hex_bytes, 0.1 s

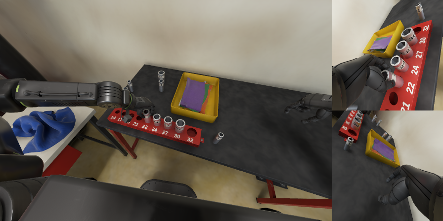R 466 326 229, 11 99 8, -61 0 80, 25, tips 12 13 105, 13 66 105, 5 37 62, -8 34 56, -18 33 50. L -91 417 301, -1 100 3, -80 1 -60, 22, tips 13 -24 104, 20 -56 105, 6 -61 105, -8 -36 47, -18 -35 43. Base. Head 8 52. Camera 503, 0 79 61, 100 0 0

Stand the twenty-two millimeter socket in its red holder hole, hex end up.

800800800800800800B04800800800800800800800800800800800800800800800800801818800800800E87800800800800800800800800800800800800800800800800800800800800
